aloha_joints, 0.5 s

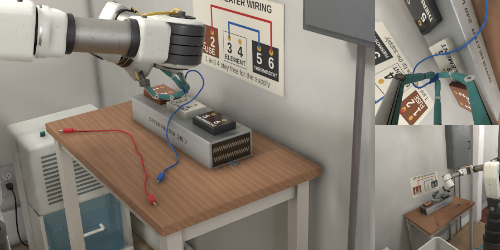R joints 78 18 -92 104 -156 86 149, 634 64 132, 78 0 -62, -32 86 -40, 10, tips 0 -13 199, 8 5 200, -10 6 198. Torso joints 366. Camera -251 -1286 719, 51 77 -40, 82 -57 -6
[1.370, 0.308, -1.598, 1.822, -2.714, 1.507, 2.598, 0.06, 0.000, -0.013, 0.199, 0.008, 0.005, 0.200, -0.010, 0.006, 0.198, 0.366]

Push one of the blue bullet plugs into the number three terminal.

[1.361, 0.310, -1.583, 1.779, -2.653, 1.472, 2.549, 0.00, -0.001, -0.008, 0.197, -0.001, 0.001, 0.196, 0.002, 0.000, 0.194, 0.366]
